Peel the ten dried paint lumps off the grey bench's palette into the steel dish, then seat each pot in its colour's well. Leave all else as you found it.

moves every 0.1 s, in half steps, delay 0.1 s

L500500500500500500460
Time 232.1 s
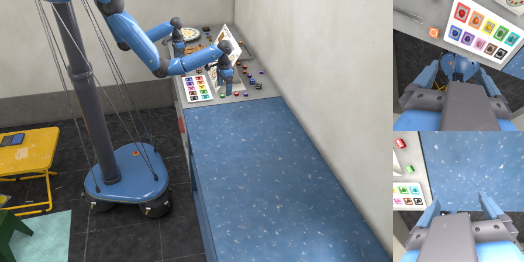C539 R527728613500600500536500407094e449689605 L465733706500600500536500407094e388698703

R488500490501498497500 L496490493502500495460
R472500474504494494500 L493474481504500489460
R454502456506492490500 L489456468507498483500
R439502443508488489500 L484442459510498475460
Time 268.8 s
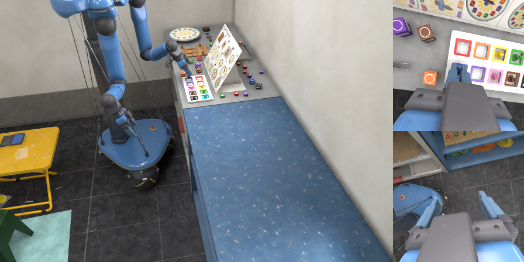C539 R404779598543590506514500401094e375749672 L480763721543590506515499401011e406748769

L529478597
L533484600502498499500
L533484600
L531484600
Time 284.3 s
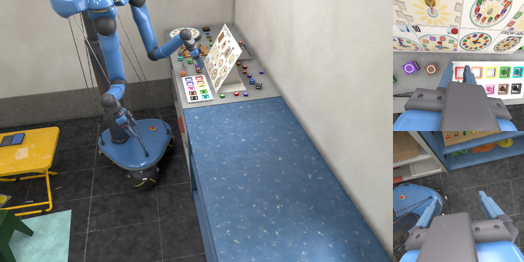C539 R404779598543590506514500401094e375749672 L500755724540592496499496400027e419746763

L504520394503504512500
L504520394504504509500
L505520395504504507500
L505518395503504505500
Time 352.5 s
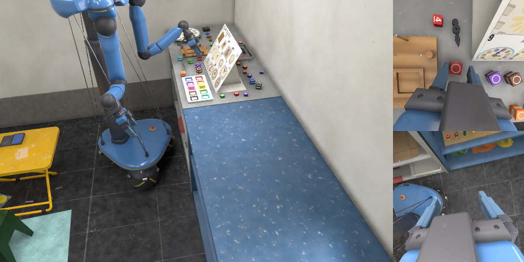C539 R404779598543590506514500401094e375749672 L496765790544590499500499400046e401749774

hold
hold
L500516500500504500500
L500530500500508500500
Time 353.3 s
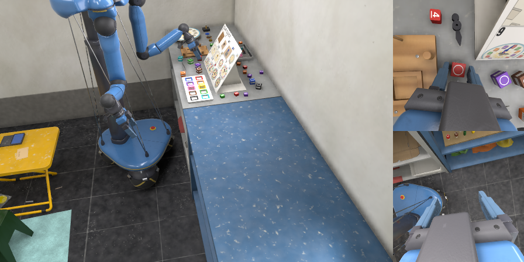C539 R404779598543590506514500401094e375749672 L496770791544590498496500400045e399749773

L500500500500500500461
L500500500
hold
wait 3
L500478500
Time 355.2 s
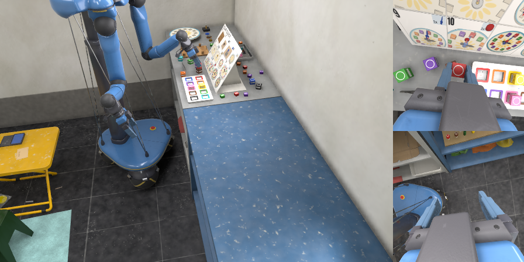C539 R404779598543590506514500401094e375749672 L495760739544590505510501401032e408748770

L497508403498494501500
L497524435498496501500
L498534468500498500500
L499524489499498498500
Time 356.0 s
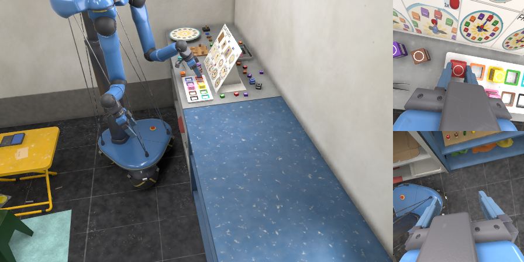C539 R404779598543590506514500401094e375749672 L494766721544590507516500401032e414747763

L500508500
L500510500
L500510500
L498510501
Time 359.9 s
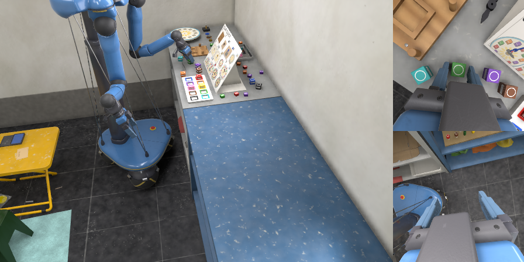C539 R404779598543590506514500401094e375749672 L479770780535590527561500421046e386747777

L500502500500500500460
hold
L500500500
L500500500500500500467
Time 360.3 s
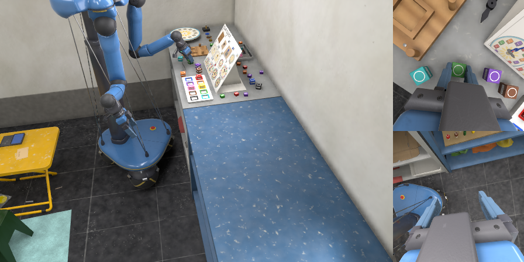C539 R404779598543590506514500401094e375749672 L479771779535590527561500421032e386747777

hold
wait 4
L498480501
L500460496
L507452470500504500500
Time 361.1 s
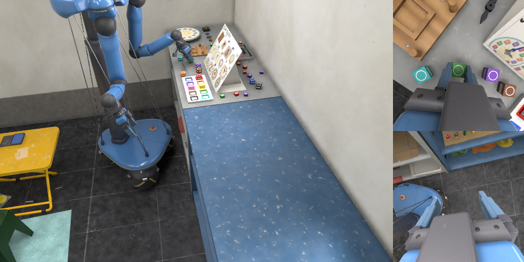C539 R404779598543590506514500401094e375749672 L479768779535590527561500421032e386747777

L513452440500510500500
L518468418500514500500
L522490405500514500500
L522500400498514501500
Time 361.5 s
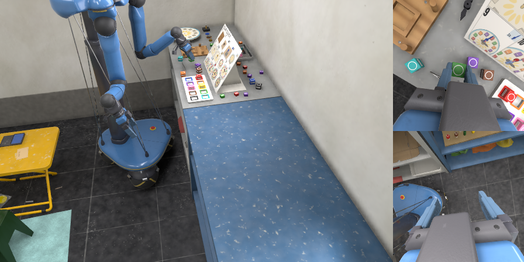C539 R404779598543590506514500401094e375749672 L482760765537590524554500416032e396748776

L521500396498514501500
L521500396500514500500
L522500398500516500500
L522500398498516501500
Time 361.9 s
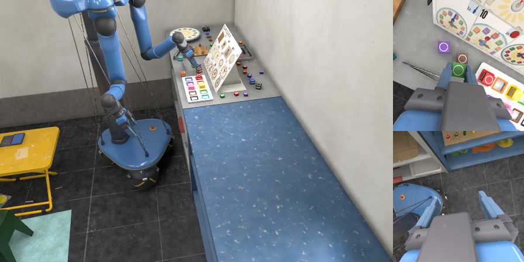C539 R404779598543590506514500401094e375749672 L487760742539590521545501411032e407748770

L522500398498514501500
L522500398498514501500
L523500397497514499500
L523500397499514498500
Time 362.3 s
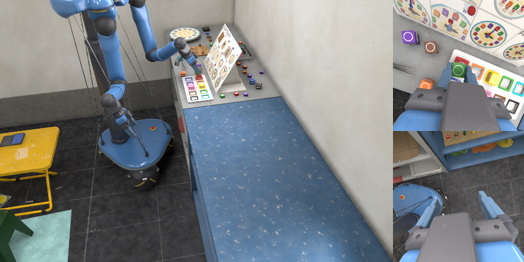C539 R404779598543590506514500401094e375749672 L492760719541590516535500406032e417746760

L522498398500514500500
L522498398498514501500
L522500398497514499500
L521504401499514498500
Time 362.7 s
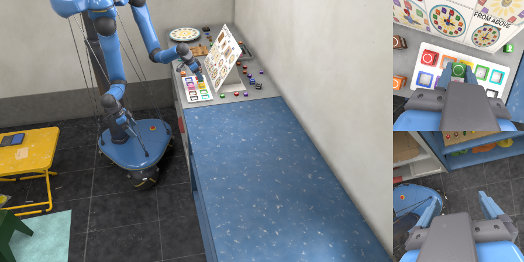C539 R404779598543590506514500401094e375749672 L497760696542590511525500403032e425741747

L520508408500514500500
L514522438498512501500
L506534471
L503524492497504499500
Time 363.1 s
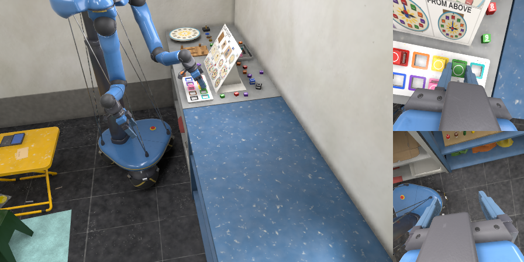C539 R404780598543590506514500401094e375749672 L501763680543590508517500401032e430735736

hold
L499500503500500500500
hold
L500502500
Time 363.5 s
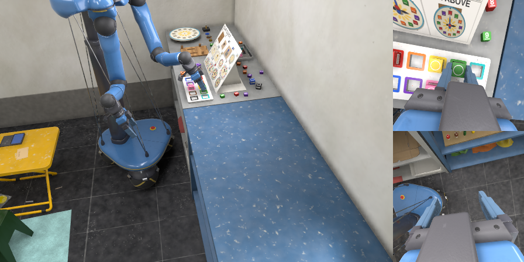C539 R404779598543590506514500401094e375749672 L501765679544590507516500401032e429736736

L501506502
L501510502
L501512502
L501510502
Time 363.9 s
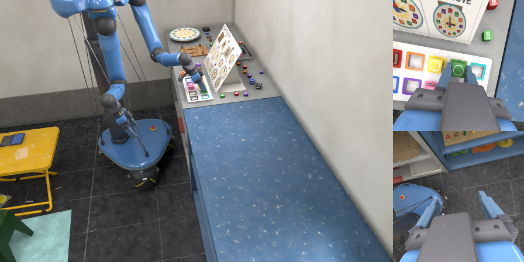C539 R404779598543590506514500401094e375749672 L501767679544590507516500401032e429736737

L500510500
L500510500
L500506500
L500502500
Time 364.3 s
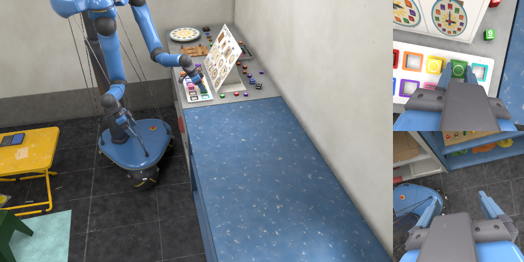C539 R404779598543590506514500401094e375749672 L501769680544590507516500401032e429736737

hold
hold
L500502500500500500510
L500502500500500500509
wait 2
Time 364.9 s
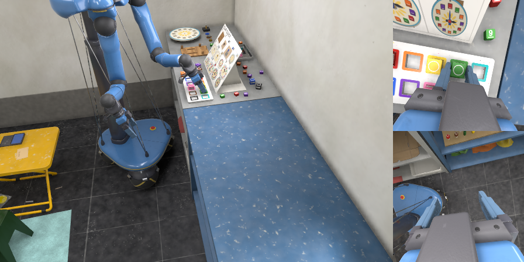C539 R404779598543590506514500401094e375749672 L501769679544590507516500401042e429736737

L501488502500502500500
L500466504500506500500
L497460521500514500505
L496474551500524500500
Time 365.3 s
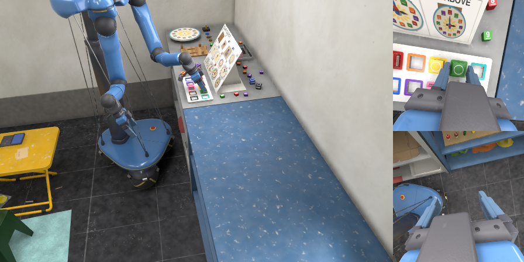C539 R404779598543590506514500401094e375749672 L501765680544590505512500401041e429736737

L495490572500532500500
L494496579500534500500
L494500579500534500500
L493502577500534500500
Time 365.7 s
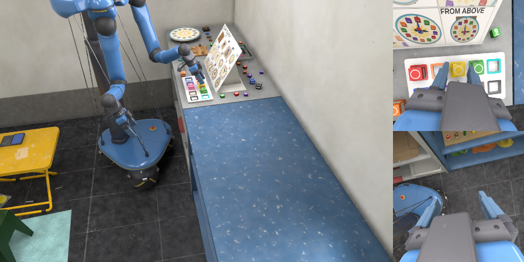C539 R404779599543590506514500401094e375749672 L500762696544590494488499401046e424742749

L495500576502534499500
L493500577503534501500
L493502577501534502500
L493502577500532500500
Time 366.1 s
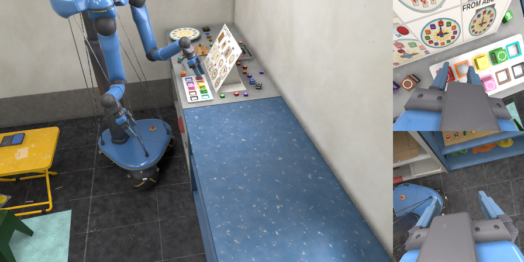C539 R404779598543590506514500401094e375749672 L498763713540590483462500408046e417747762

L493500577500532500500
L491500578502534499500
L491500578502534499500
L493500577501534502500
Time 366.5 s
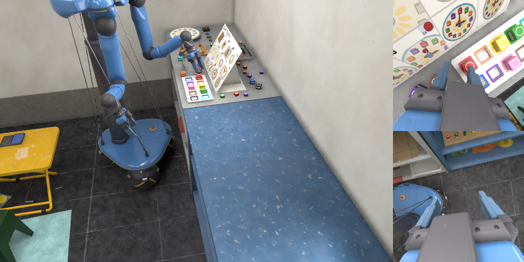C539 R404779598543590506514500401094e375749672 L496763730535590473439500420046e410748770

L492504571501532502500
L492512557502528499500
L496514538502518499500
hold
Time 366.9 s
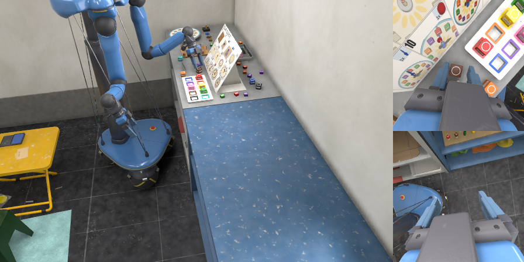C539 R404779598543590506514500401094e375749672 L494764745528590466423500436046e408748773

L499500503500502500500
L500500500
hold
L500508500501502502500
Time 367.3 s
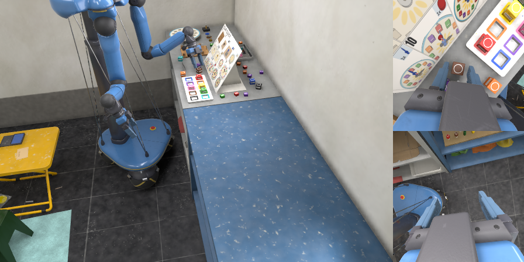C539 R404779598543590506514500401094e375749672 L494765746527590465422500438046e407748773

L499522498501508502500
L499528498500508500500
L500522500
L500512500500502500460
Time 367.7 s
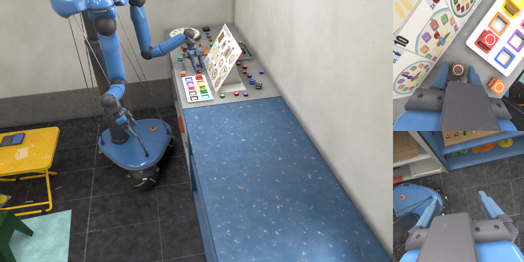C539 R404779598543590506514500401094e375749672 L494769745525590464419499441046e407748773

L500504500500502500460
L500502500500500500460
L500500500
L500500500500500500460
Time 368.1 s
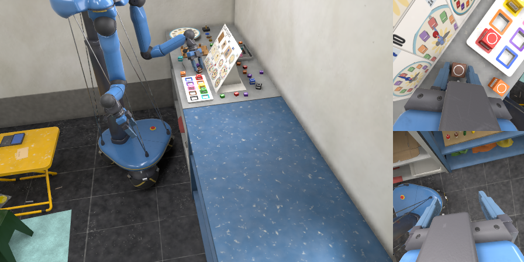C539 R404779598543590506514500401094e375749672 L494771745525590464419499442035e406749773

L500498500500500500490
L500498500500500500490
L500500500500500500490
L500500500
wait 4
L500480500
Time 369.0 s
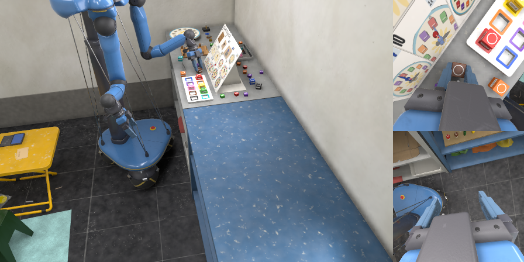C539 R404779598543590506514500401094e375749672 L494771745525590464419499442032e406749773

L498462496500498500500
L498454477500486500500
L494454456500472500500
L492470437500468500500
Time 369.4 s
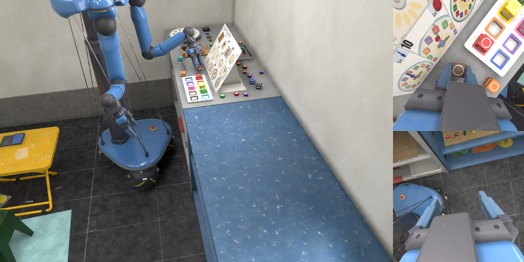C539 R404779598543590506514500401094e375749672 L494764743527590465422499438032e408748773

L490490425500466500500
L488498421499466498500
L488498421499466498500
L488498421498466501500
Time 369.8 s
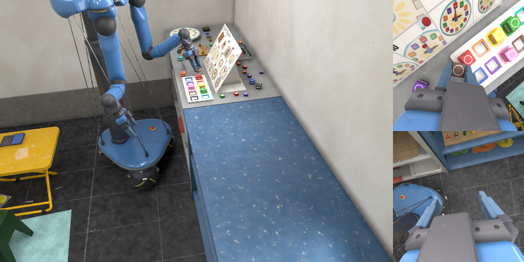C539 R404779598543590506514500401094e375749672 L492760728535590474440500420032e409748771

L488500421498466501500
L488500421500466500500
L486500422500468500500
L487498424498468501500
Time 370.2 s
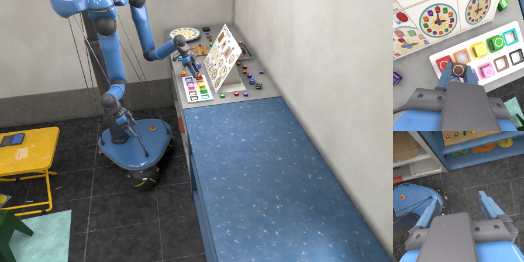C539 R404779598543590506514500401094e375749672 L489760710541590485464500407032e413747764

L487498424498466501500
L486500422500466500500
L486500422500466500500
L487502424498466501500
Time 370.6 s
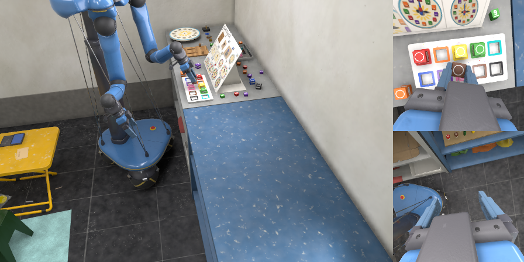C539 R404779598543590506514500401094e375749672 L487760692543590496489501401032e418744751

L487508428498468501500
L490522452500476500500
L496532478499484498500
L499524494497492499500
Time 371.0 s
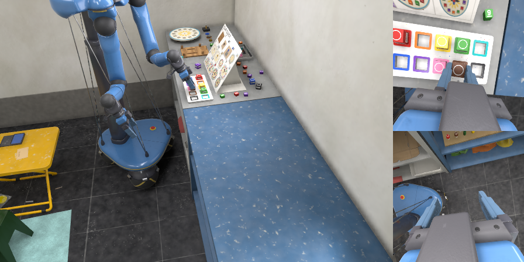C539 R404779598543590506514500401094e375749672 L484763678543590506513501401032e422739738

hold
hold
hold
L500504500
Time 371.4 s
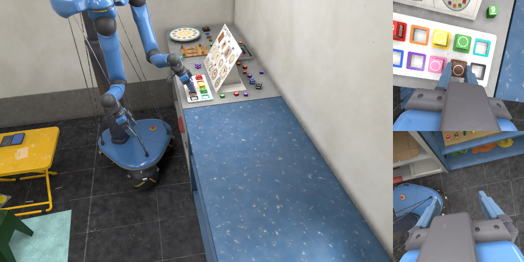C539 R404779599543590506514500401094e375749672 L484766677543590507516500401032e421739738

L502508499
L500510500
L500510500
L500512500
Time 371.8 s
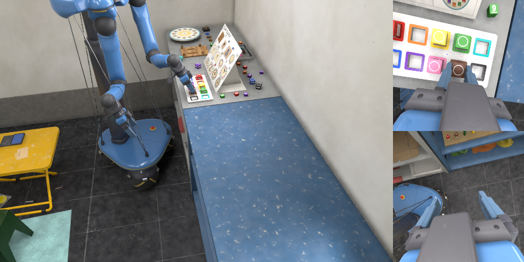C539 R404779598543590506514500401094e375749672 L484767677543590507516500401032e421739739

L500512500
hold
hold
L500502500500500500510
L500502500500500500509
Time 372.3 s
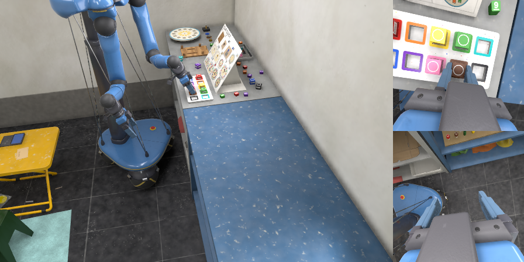C539 R404779598543590506514500401094e375749672 L484769677543590507516500401032e421739739

hold
hold
L500496500
L500478504
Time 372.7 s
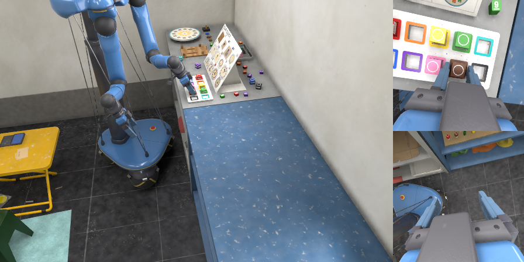C539 R404779598543590506514500401094e375749672 L484770677543590507516500401042e421740739

L500460513502498499505
L505466547501492497500
L510482580501486497500
L511494599503484496500
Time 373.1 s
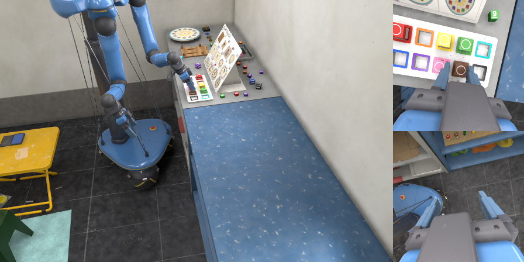C539 R404779598543590506514500401094e375749672 L485763681544589508519500402041e421740741

L510498602502484495500
L512500603502484495500
L512498601505484496500
L511498599505484496500
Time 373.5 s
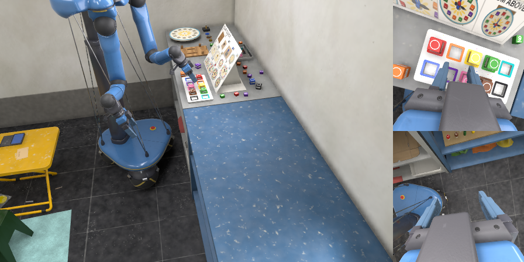C539 R404779598543590506514500401094e375749672 L487763704545588514530500405046e417745753

L512500601503484496500
L511500604502484495500
L510500602502484495500
L510500602503484496500
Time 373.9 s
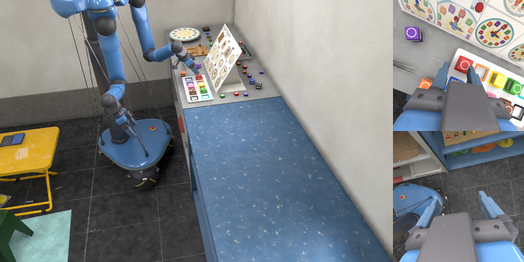C539 R404779598543590506514500401094e375749672 L489762727546586521542500409046e411748764

L512498601505484496500
L511498599504484494500
L509500596502486495500
L508506576503488496500
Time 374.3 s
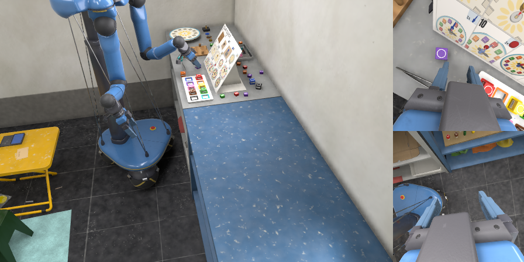C539 R404779598543590506514500401094e375749672 L492762749546584528552500415046e405749772

L506512553503490496500
L502510526
L501504506
hold
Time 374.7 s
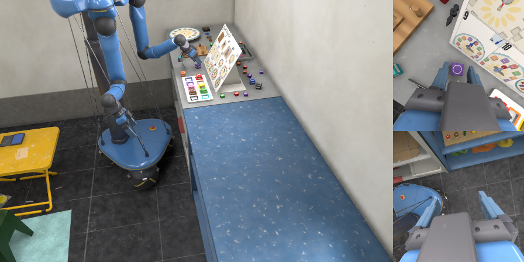C539 R404779598543590506514500401094e375749672 L493764762546583532558500419046e400749774

hold
L500516500500502500500
L498530501
L498526501500502500500
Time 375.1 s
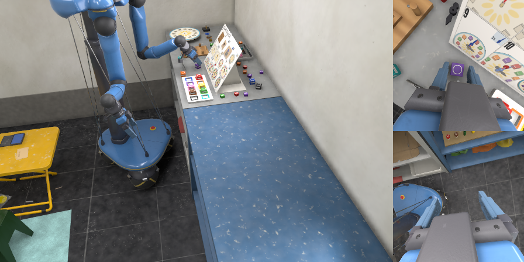C539 R404779598543590506514500401094e375749672 L493767762546583532557500418046e400749775

L500516500500502500460
L500510500500500500460
L500504500500500500460
hold
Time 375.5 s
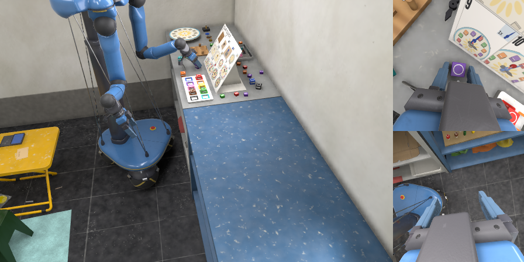C539 R404779598543590506514500401094e375749672 L492770762546583532557500418041e398749776

L500500500500500500466
hold
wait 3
L500478500
L498458496500502500500
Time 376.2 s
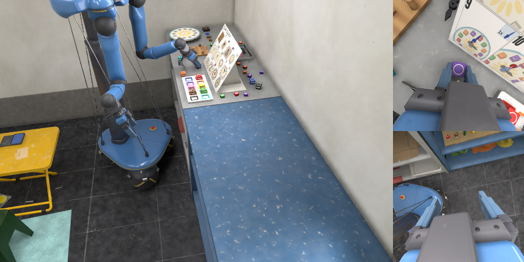C539 R404779598543590506514500401094e375749672 L492770762546583532557500418032e398749776

L493452468500510500500
L486456435500516500500
L481472411500520500500
L477490398500522500500
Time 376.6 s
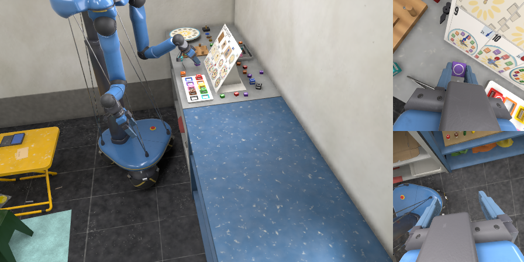C539 R404779598543590506514500401094e375749672 L491761755548583529551500414032e401749774

L475500394500522500500
L475502394498522501500
L477502393498522501500
L477502393500522500500
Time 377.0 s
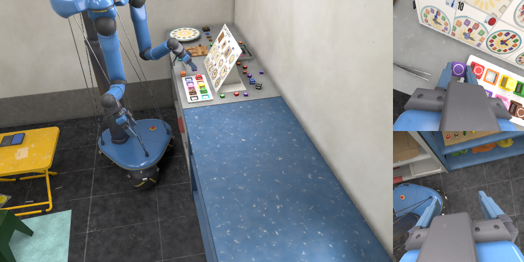C539 R404779598543590506514500401094e375749672 L486760732553582521536500407032e405748770

L476504396500522500500
L477508402498522501500
L485524432498516501500
L492536466498510501500
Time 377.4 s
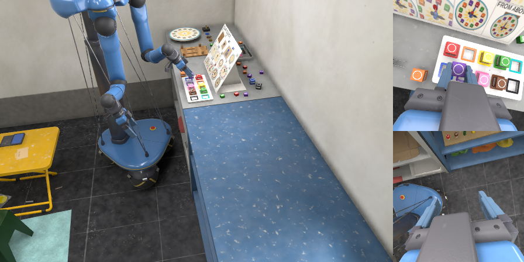C539 R404779598543590506514500401094e375749672 L481760709555582512520500402032e409748762

L497526490
L499508498500502500500
hold
hold
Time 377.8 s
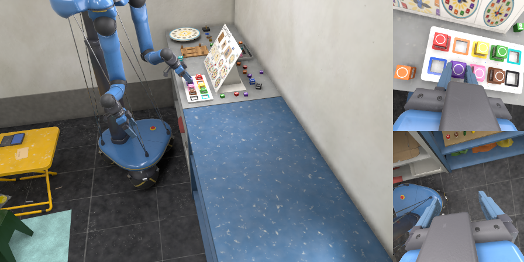C539 R404779599543590506514500401094e375749672 L480766704556583509516500401032e409748762

L500502500
L500508500
L500510500
L500510500
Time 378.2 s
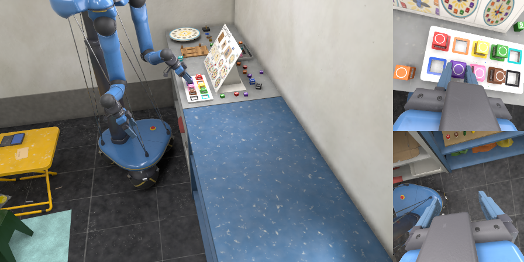C539 R404779598543590506514500401094e375749672 L480766704556583509516500401032e408748762

L498512501
L498512501
L502508499
hold
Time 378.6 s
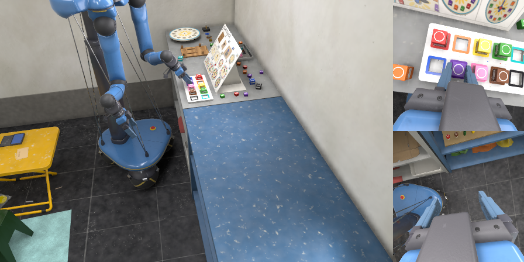C539 R404779598543590506514500401094e375749672 L479769704556583509516500401032e408748763

hold
L500502500500500500510
L501502502500500500509
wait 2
L500498500
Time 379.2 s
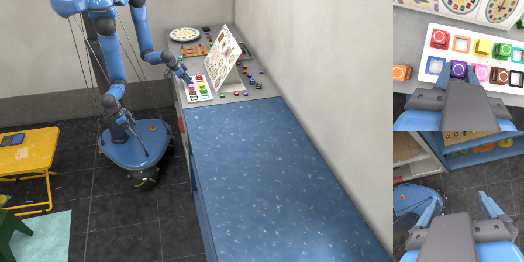C539 R404779598543590506514500401094e375749672 L480769704556583509516500401042e408748763

L498482501
L496466506499500503505
L487466533498500505500
L479476562500502509500
